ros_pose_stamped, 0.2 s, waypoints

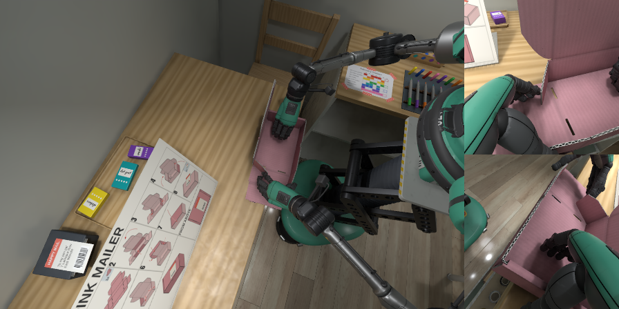R 409 -64 825, 3 -15 -99, -8 99 -15, 86, tips 15 -4 124, 21 98 125, 4 97 126, -12 98 121, -27 98 106. L 377 166 837, 3 -58 -81, -100 -7 2, 96, tips 15 12 123, 21 -103 125, 4 -107 125, -12 -107 122, -28 -104 102. Base. Camera 472 417 1570, 11 -36 -93, -93 -36 2
right_pose: {position: {x: 0.4095, y: -0.0643, z: 0.8251}, orientation: {x: -0.039, y: 0.996, z: -0.077, w: 0.011}}
right_gripper: {position: 0.0859}
right_thumb: {thumb_x: 0.0148, thumb_y: -0.0039, thumb_z: 0.1244}
right_index: {index_x: 0.0215, index_y: 0.0975, index_z: 0.1254}
right_middle: {middle_x: 0.0040, middle_y: 0.0966, middle_z: 0.1256}
right_ring: {ring_x: -0.0125, ring_y: 0.0985, ring_z: 0.1215}
right_little: {little_x: -0.0275, little_y: 0.0982, little_z: 0.1055}
left_pose: {position: {x: 0.3766, y: 0.1656, z: 0.8372}, orientation: {x: 0.697, y: -0.648, z: 0.219, w: 0.214}}
left_gripper: {position: 0.0960}
left_thumb: {thumb_x: 0.0148, thumb_y: 0.0124, thumb_z: 0.1229}
left_index: {index_x: 0.0208, index_y: -0.1026, index_z: 0.1253}
left_middle: {middle_x: 0.0038, middle_y: -0.1067, middle_z: 0.1252}
left_ring: {ring_x: -0.0124, ring_y: -0.1067, ring_z: 0.1217}
left_little: {little_x: -0.0282, little_y: -0.1041, little_z: 0.1024}
base: {forward: 0.0000, left: 0.0000, turn_left: 0.000}

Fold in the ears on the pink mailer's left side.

right_pose: {position: {x: 0.4094, y: -0.0672, z: 0.8122}, orientation: {x: -0.038, y: 0.994, z: -0.099, w: 0.004}}
right_gripper: {position: 0.0923}
right_thumb: {thumb_x: 0.0149, thumb_y: -0.0045, thumb_z: 0.1243}
right_index: {index_x: 0.0214, index_y: 0.0981, index_z: 0.1251}
right_middle: {middle_x: 0.0010, middle_y: 0.1094, middle_z: 0.1265}
right_ring: {ring_x: -0.0125, ring_y: 0.0980, ring_z: 0.1215}
right_little: {little_x: -0.0273, little_y: 0.0981, little_z: 0.1056}
left_pose: {position: {x: 0.3993, y: 0.1663, z: 0.8355}, orientation: {x: 0.694, y: -0.651, z: 0.224, w: 0.211}}
left_thumb: {thumb_x: 0.0149, thumb_y: 0.0123, thumb_z: 0.1225}
left_index: {index_x: 0.0213, index_y: -0.1053, index_z: 0.1244}
left_middle: {middle_x: 0.0037, middle_y: -0.1065, middle_z: 0.1251}
left_ring: {ring_x: -0.0123, ring_y: -0.1064, ring_z: 0.1212}
left_little: {little_x: -0.0283, little_y: -0.1040, little_z: 0.1023}
base: {forward: 0.0001, left: 0.0000, turn_left: 0.000}
